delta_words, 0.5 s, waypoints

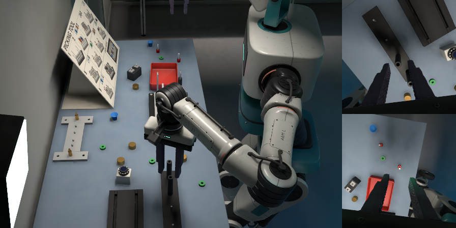R 42 749 1502, 0 100 0, 100 0 6, 42. L 9 865 761, 0 100 0, -94 0 34, 38. Base. Camera 981, 1 65 76, 100 -2 0

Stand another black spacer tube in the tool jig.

R right 0 tipaway 0 L right 3 down 39 B500500500
